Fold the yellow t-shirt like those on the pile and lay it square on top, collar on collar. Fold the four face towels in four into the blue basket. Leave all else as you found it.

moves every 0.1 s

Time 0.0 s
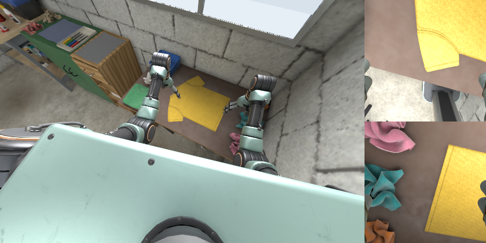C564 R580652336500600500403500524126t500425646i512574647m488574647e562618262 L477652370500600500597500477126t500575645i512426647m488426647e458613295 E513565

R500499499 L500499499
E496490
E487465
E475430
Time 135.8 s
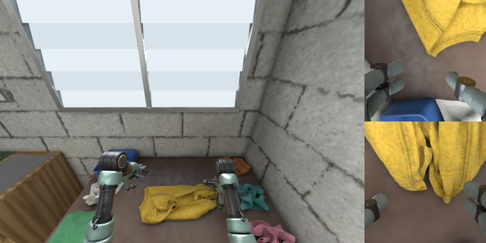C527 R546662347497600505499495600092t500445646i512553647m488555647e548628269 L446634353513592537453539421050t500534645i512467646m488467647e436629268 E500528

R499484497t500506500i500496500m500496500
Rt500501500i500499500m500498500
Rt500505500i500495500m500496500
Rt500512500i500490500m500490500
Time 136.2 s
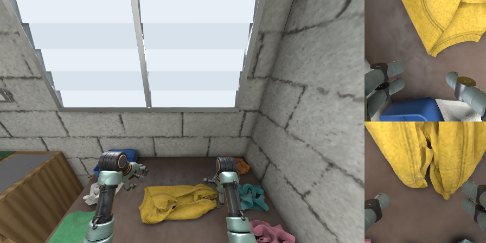C527 R546659347497600505499495600086t500448646i512551647m488552647e548627269 L446634353513592537453539421050t500534645i512467646m488467647e436629268 E500528

R500498500t500502500i500496500m500498500 L501499500500499499500t500496500i500504500m500504500
R496496502501497502500t500507500i500490500m500491500 L505501508498493497500i500503500
R492493504502493504500t500505500i500488500m500489500 L509503516496487494500t500485497i500511498m500512498
R490492505502491504500t500507500 L513503521495485492500t500496499i500502499m500503499
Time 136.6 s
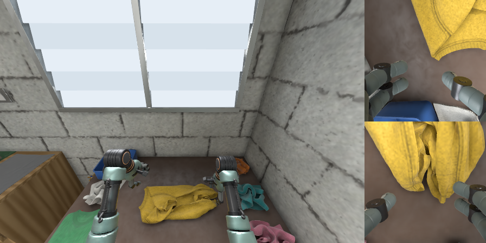C527 R544658349493600506493494600067t500457646i512539647m488542647e548627270 L448636357514593535465538414035t500526644i512473646m488474646e439628271 E500528

R490491505503492504500t500506500i500488500m500489500 L513503521495485492500t500487497i500511498m500511498
R490491504503492504500t500509500i500495500m500488500 L514502520495484493500t500505502i500498502m500497501
R490490503503491504500t500511500i500495500m500495500 L515502517494484493500
R490490503503491504500t500506500i500496500m500494500 L517501517494484493500i500495501
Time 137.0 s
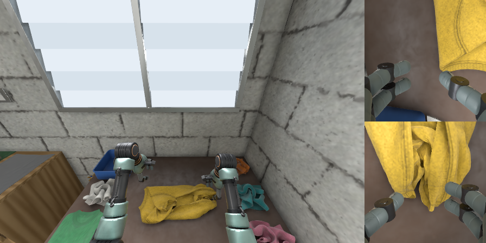C527 R539654351486599509480488597046t500468646i512530647m488531647e547626272 L455637367517594530492531405038t500528646i512473647m488473647e445622280 E500528

R490490504503491504500t500506500 L517501517495485494500
R490491504503491504500t500503499i500497499m500495499 L517501516495486494500t500501500
R489490504503491504500t500509498i500494499m500492498 L518500515495486494500
R490490503503492504500t500501500i500499500m500499500 L519499514494486495500
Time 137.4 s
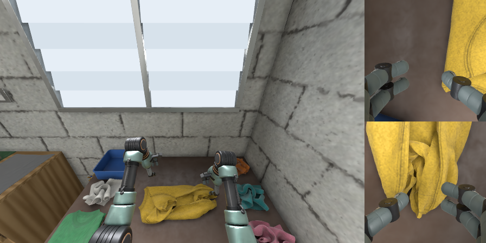C527 R535650353480597511470483594036t500473645i512526646m488525646e546625273 L462638373519595526512524404039t500529646i512472646m488473647e448618284 E500528

R490489503503492504500i500501500m500501500 L520499513494486496500
R491490503503491504500 L520499511494486496500
R490489503503491504500t500499500 L521499510495487496500
R490489503504491504500 L521498510495487496500
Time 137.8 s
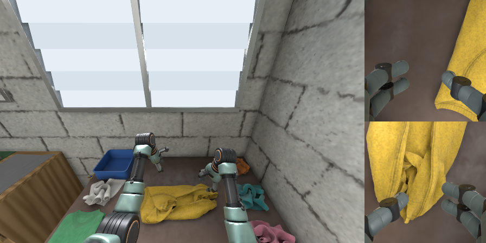C527 R530646355474596512459478589040t500471646i512528646m488528647e546624275 L470638378520596522531515406039t500529646i512472646m488473647e453611290 E500528

R490489503504492503500 L522497509495487497500
R490489502504492503500 L521497508495487498500
R490489502504491503500 L522497506494487498500
R491489502504491504500 L522496505494488498500
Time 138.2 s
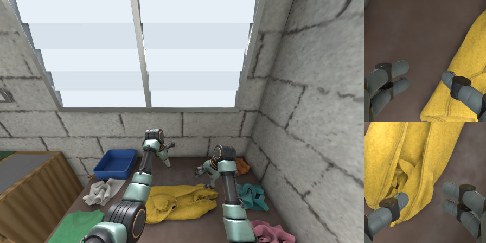C527 R526642356468594514450470581040t500471645i512528646m488528647e545623276 L479637381519597517549505413039t500529646i512472646m488473647e458604295 E500528

R491489502504492504500 L522496504495488498500
R491488502504492503500 L523496503495487499500
R490488502504491503500 L522496501495488500500
R490488501504491503500 L522495500496488500500
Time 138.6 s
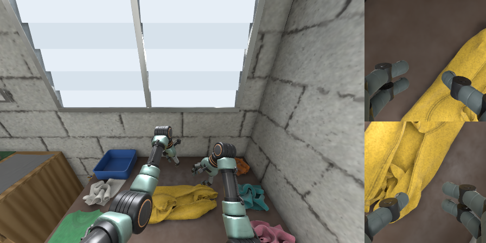C527 R522637357461591515442463573040t500471645i512528646m488528647e545621278 L489636383517598513564499423039t500529646i512472646m488473647e462597298 E500528

R491489501504492503500 L520496500496489500500
R494492500503495503500 L513497499497493500500
hold
hold
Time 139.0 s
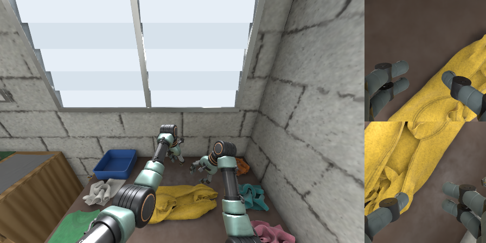C527 R520635358458589516439459568040t500471645i512528646m488528647e544621278 L493635383516598511570496429039t500529646i512472646m488473647e465592300 E500528

L499498498
hold
B500504494
B499510484
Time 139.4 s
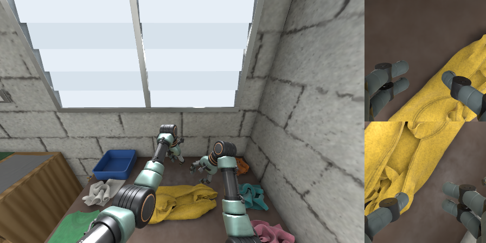C527 R520635358458589516439459568040t500471645i512528646m488528647e544621279 L493635383516598511570496429039t500529646i512472646m488473647e465592300 E500528

B498518471
B498526460
B498532450
B497538440
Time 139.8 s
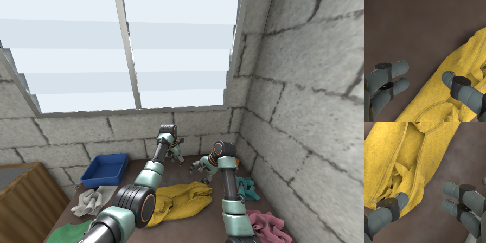C527 R520635358458589516439459568040t500471645i512528646m488528647e545621280 L493635383516598511570496429039t500529646i512472646m488473647e465592299 E500528

B497543432
B498547427
B498550420
B498551418
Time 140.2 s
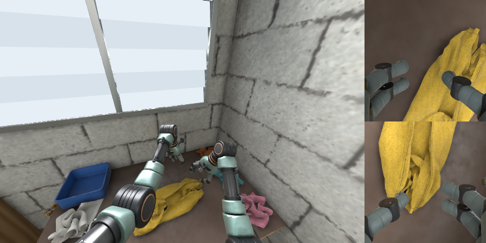C527 R520635358458589516439459568040t500471645i512528646m488528647e545621280 L493635383516598511570496429039t500529646i512472646m488473647e465592299 E500528

B498552418
B498551419
L499499499 B498548423
B498545427
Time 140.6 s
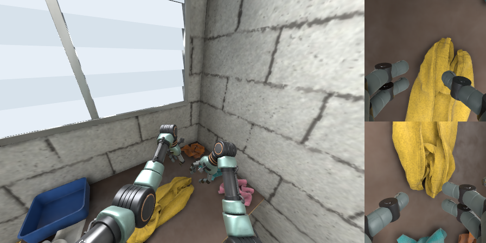C527 R520635358458589516439459568040t500471645i512528646m488528647e546621280 L493635383516598511570496429039t500529646i512472646m488473647e466592300 E500528

B498542434
B497536443
B497530451
B498523462
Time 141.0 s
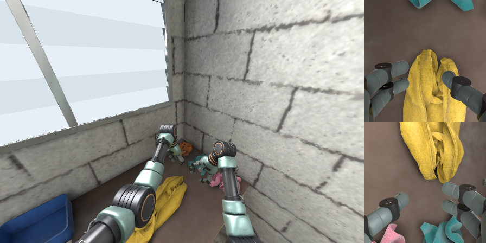C527 R520635358458589516439459568040t500471645i512528646m488528647e546621279 L493635383516598511570496429039t500529646i512472646m488473647e466592300 E500528

B499516475
B499508487
hold
R501499499
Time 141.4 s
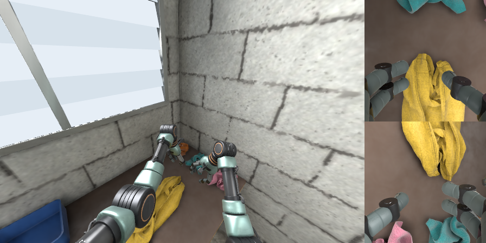C527 R520635358458589515439459568040t500471645i512528646m488528647e545621278 L493635383516598511570496429039t500529646i512472646m488473647e466592300 E500528

hold
hold
hold
hold
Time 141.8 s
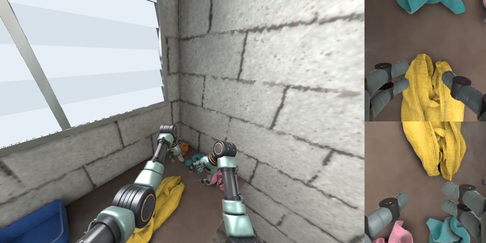C527 R520635358458589516439459568040t500471645i512528646m488528647e545621278 L493635383516598511570496429039t500529646i512472646m488473647e465592300 E500528

R500501499 L499501498
R500508499e501508502 L500507498e499506502
R500516499e501517502 L500516499e499515502
R500523499e501523501 L500523499e499521502
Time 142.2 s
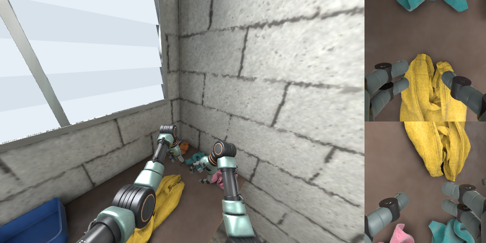C527 R520635358458589515439459568040t500471645i512528646m488528647e545619279 L493636383516598511570496429039t500529646i512472646m488473647e465591300 E500528

R500526499e501523500 L499526499e499522501
R500526499e501523499 L499525498e499521501
R500523498e501522500 L500523498e499520501
R500520499e501520501 L500520499e499519502
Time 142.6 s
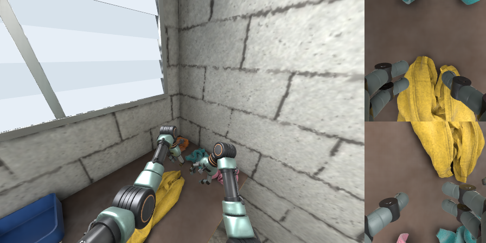C527 R520637358458589516439459568040t500471645i512528646m488528647e545620278 L493637383516598511570496429039t500529646i512472646m488473647e465591300 E500528

R500520499e500521502 L500520498e499519502
R500518499e500520503 L499517499e499519502
R499513499e500518504 L500513499e500517502
R499505499 L500505499
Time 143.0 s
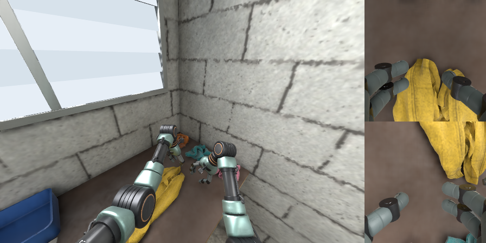C527 R520635358458589515439459568040t500471645i512528646m488528647e545620278 L493635383516598511570496429039t500529646i512472646m488473647e465591300 E500528

L500500498
hold
hold
hold
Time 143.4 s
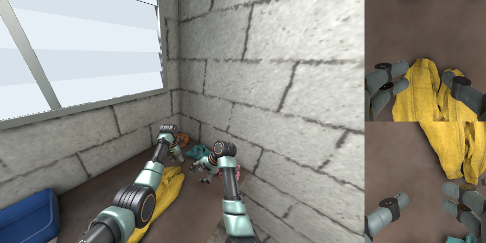C527 R520635358458589516439459568040t500471645i512528646m488528647e545621279 L493635383516598511570496429039t500529646i512472646m488473647e465592300 E500528

L500507499500500502500t500499500
L500515500500500503500t500496499i500502500m500503499
L500519499500500504500t500498500m500501500
L500518499499500504500t500496499i500503500m500503500
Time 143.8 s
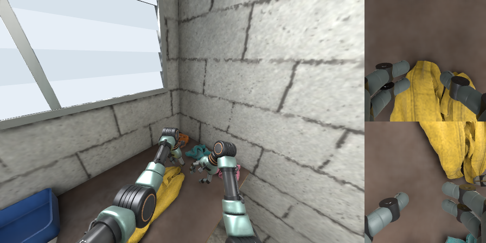C527 R520635358458589516439459568040t500471645i512528646m488528647e545621279 L493641383512599510570499429036t500526645i512474646m488474646e466592300 E500528

L500518499499500504500t500501500i500501500m500500501
L500516500500499504500t500501500
L500511499m500499500
hold
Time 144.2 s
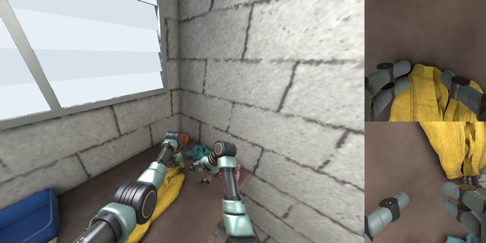C527 R520635358458589516439459568040t500471645i512528646m488528647e545621278 L493647383507599510571502429036t500527645i512474646m488474647e466589301 E500528

hold
hold
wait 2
L499498497
hold
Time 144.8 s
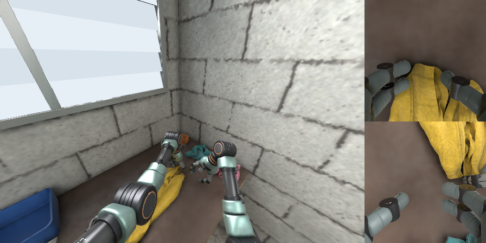C527 R520635358458589516439459568040t500471645i512528646m488528647e545621278 L493647383507599510571502429036t500527645i512474646m488474647e466590301 E500528

hold
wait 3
L500500499
L500501499
L499502498
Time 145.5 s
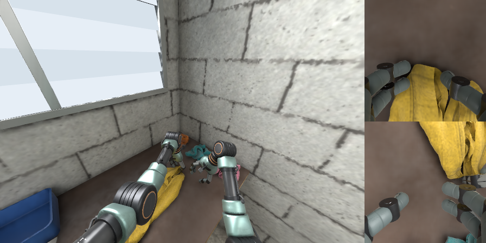C527 R520635358458589516439459568040t500471645i512528646m488528647e545621279 L493648383507599510571502429036t500527645i512474646m488474647e466589301 E500528

L499502498
hold
hold
hold
hold
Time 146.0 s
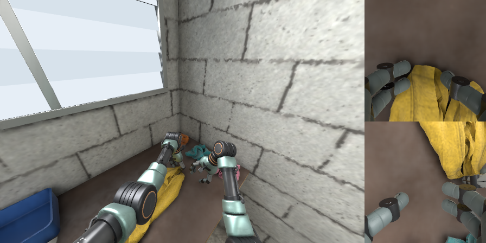C527 R520635358458589516439459568040t500471645i512528646m488528647e545621279 L493648384507599510571502429036t500527645i512474646m488474646e466589301 E500528

hold
Lt500497500i500502500m500501500
L500502498t500492498i500506499m500506499
Lt500486496i500510498m500510498
Lt500487496i500510498m500511498
L500501497t500488496i500510497m500513497
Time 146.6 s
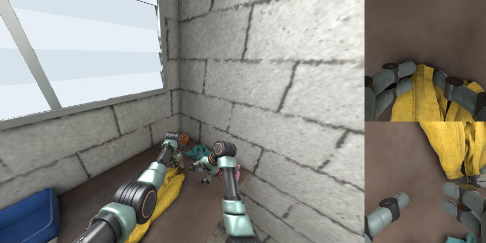C527 R520635358458589516439459568040t500471645i512528646m488528647e545621279 L493648384507599510571502429018t500516642i512482645m488479645e466589301 E500528

Lt500494499i500506499m500509499
L500501497
L500501497t500502502i500500501m500502501
Lt500503503
Lt500504503i500498502m500500501
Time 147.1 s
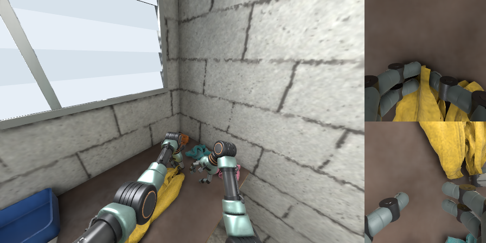C527 R520635358458589516439459568040t500471645i512528646m488528647e545621279 L493648384507599510571502429009t500512643i512487644m488485645e466589301 E500528

Lt500503502
Lt500504501i500497501m500499501
Lt500504501i500498501m500499502
Lt500503501
Lm500497502
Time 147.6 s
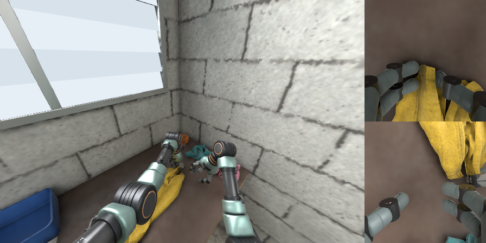C527 R520635358458589516439459568040t500471645i512528646m488528647e545621279 L493648384507599510571502429015t500517645i512484646m488485646e466589301 E500528

Lt500492497i500505498m500503499
L500502498t500484493i500512495m500510496
Lt500480491i500516494m500514495
L500501497t500478488i500518492m500519492
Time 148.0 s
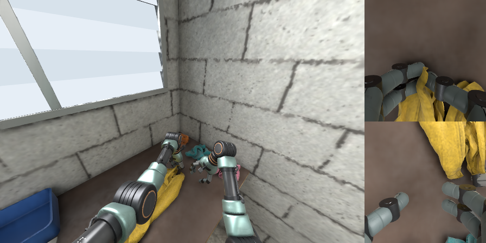C527 R520635358458589515439459568040t500471645i512528646m488528647e545621279 L493648383507599510571502429000t500505640i512492643m488490643e466589301 E500528

Lt500484491m500515494
Lt500487493i500513494m500512495
L500500498t500489495i500511496m500510497
L500501498t500491496i500510497m500508497
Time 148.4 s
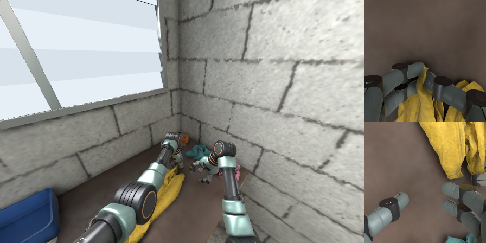C527 R520635358458589516439459568040t500471645i512528646m488528647e545621279 L493648383507599510571502429000t500504641i512492644m488492643e466590301 E500528

Lt500492497i500509497m500507498
Lt500494497i500508497m500506498
Lt500496499i500506498m500505499
Lt500492497i500509497m500508498
Lt500491496i500510496
Lt500483490i500517492m500515494
Lt500479486i500520489m500519491
L500501498t500478486i500521489
hold
Lm500519491
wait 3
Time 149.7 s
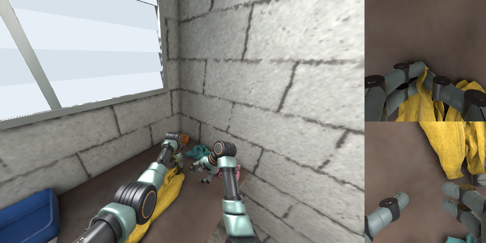C527 R520635358458589516439459568040t500471645i512528646m488528647e545621279 L493648383507599510571502429000t500503642i512493645m488492644e466589301 E500528

L498495501501500499500
L495491504503501498500
L493487507504501498500
L492487507504500498500
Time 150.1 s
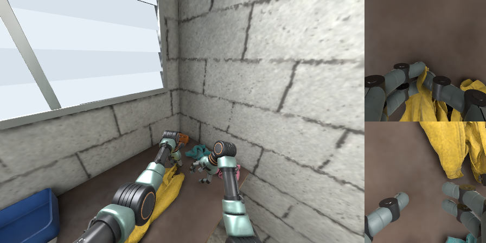C527 R520635358458589516439459568040t500471645i512528646m488528647e545621278 L491645386510599513570503429000t500503642i512493645m488493644e465591301 E500528

L488490511505500499500
L484496515506500499500
L483499517507500499500
L482499518508499499500
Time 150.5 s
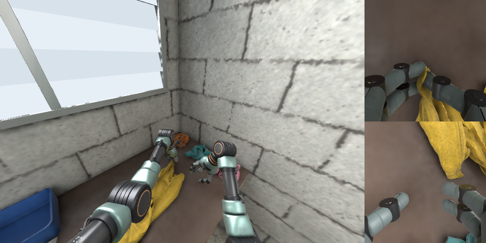C527 R520635358458589516439459568040t500471645i512528646m488528647e545621279 L485644393511597522570508429000t500503642i512493645m488493644e462590302 E500528

L483499518508499500500
L484498516508500500500
L490498509
hold
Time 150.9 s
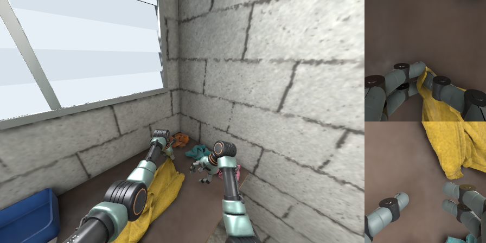C527 R520635358458589516439459568040t500471645i512528646m488528647e545621278 L480644399511595530571513430000t500503642i512493645m488493644e458591303 E500528

hold
hold
hold
L500499499
hold
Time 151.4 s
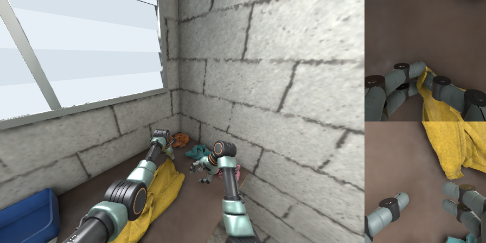C527 R520635358458589516439459568040t500471645i512528646m488528647e545621279 L480644399511595530571514430000t500503642i512493645m488493644e458590303 E500528

hold
hold
hold
R489504513495500498500t500502500i500499500m500498500
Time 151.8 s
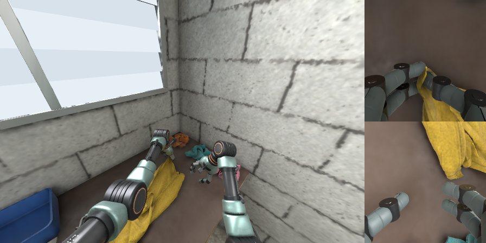C527 R520635358458590515439460568040t500471645i512528646m488528647e545621279 L480643399511595530571514430000t500503642i512493645m488493644e458590303 E500528

R478508527490499497500
R471507530488499495500t500507498i500495499m500495499
R471506524488499494500t500502500i500499500m500498500
R473504515488498492500t500499500m500501500
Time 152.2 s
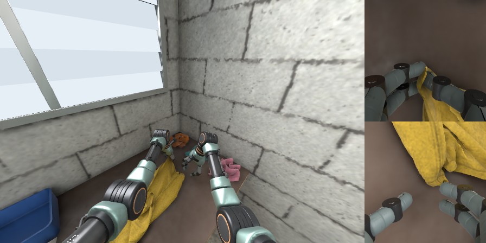C527 R507640370466594495434480573033t500475645i512526646m488525646e539602295 L480644399511595530571514430000t500503642i512493645m488493644e458590303 E500528

R477502507489497491500t500497501i500501501
R480500499490497490500m500501500 L500498497
R484499495491497490500
R492499494495498494500
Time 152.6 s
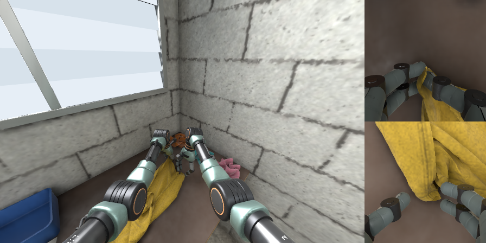C527 R501640369479596482430498571036t500473645i512527647m488526646e535586302 L480644399511595530571514430000t500503642i512493645m488493644e459590303 E500528

R498499497498499498500
hold
R501498498
hold
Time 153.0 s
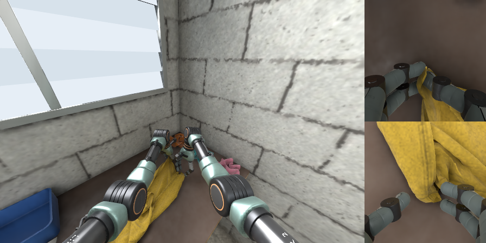C527 R501640369479596482430498571036t500473645i512526647m488526646e535585303 L480644399511595530571514430000t500503642i512493645m488493644e458590303 E500528

hold
hold
hold
R501498497
R501498496
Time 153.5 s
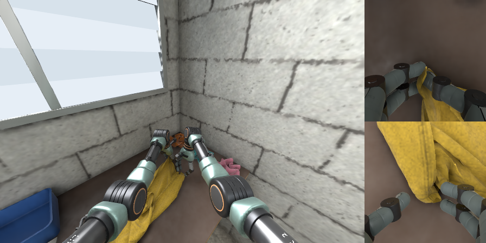C527 R501640369479596482430498571036t500473645i512526647m488526646e535585302 L480644399511595530571514430000t500503642i512493645m488493644e458590303 E500528

hold
hold
hold
R502505499502500500500t500502500i500498500m500499500
R503512499503501499500t500506499i500495499m500496499
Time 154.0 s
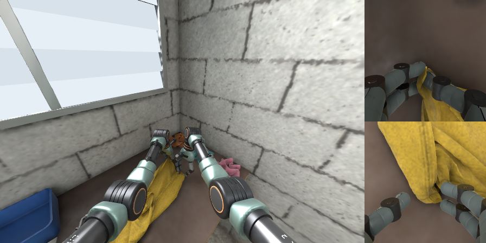C527 R501640369479596483430497571036t500473645i512526647m488526646e535587302 L480644399511595530571514430000t500503642i512493645m488493644e458590303 E500528

R504517499504501499500t500502500i500498500m500499500
R503515500504501500500t500499500i500501500
R502509499i500502500
Ri500501500
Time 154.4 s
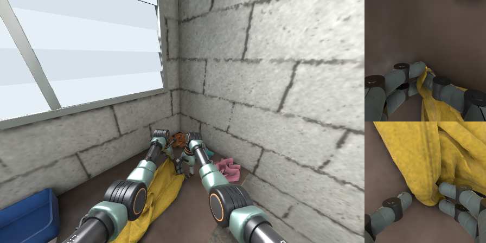C527 R502647369479597487431495572033t500475645i512525647m488524646e535592299 L480644399511595530571514430000t500503642i512493645m488493644e458590303 E500528

R501499498
hold
hold
R500500498
hold
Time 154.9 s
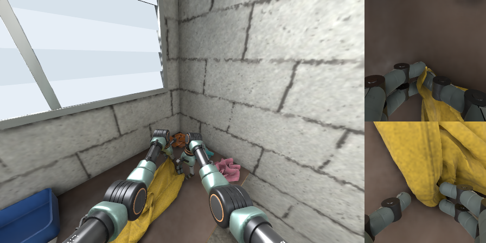C527 R502647369479597487431495572034t500474645i512525646m488524646e535592299 L480644399511595530571514430000t500503642i512493645m488493644e458590303 E500528

R500501498
R500501498
R500501498
R500501498
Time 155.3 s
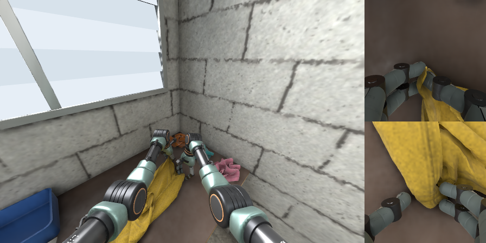C527 R502648369479597487431495572034t500474645i512525646m488524646e535592299 L480644399511595530571514430000t500503642i512493645m488493644e458590303 E500528

hold
R500501498
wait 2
Rt500503500i500498500m500498500
Rt500509498i500493499m500494499
Rt500515495i500489497m500489497
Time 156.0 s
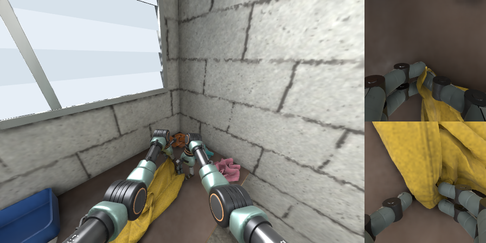C527 R502648370479597487431495572027t500478645i512522646m488523646e535592300 L480644399511595530571514430000t500503642i512493645m488493644e458590303 E500528

Rt500515495i500489497m500488497
R500501497t500511496i500491497m500489497
Rt500502501i500496500m500495500
R501500497t500498502i500500501m500498501
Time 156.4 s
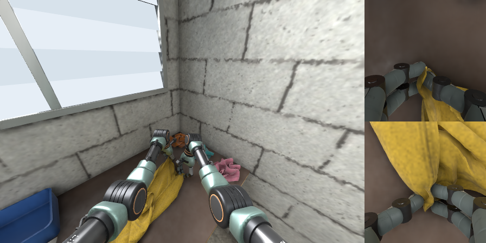C527 R502648369479597487431494572008t500489641i512513644m488514644e535592299 L480644399511595530571514430000t500503642i512493645m488493644e458590303 E500528

Rt500496503m500500502
R501501497t500497502i500501501
Rt500497502i500502501m500501501
hold
Rt500497501i500503501m500503501
Rt500497501i500502501m500503502
R500501498
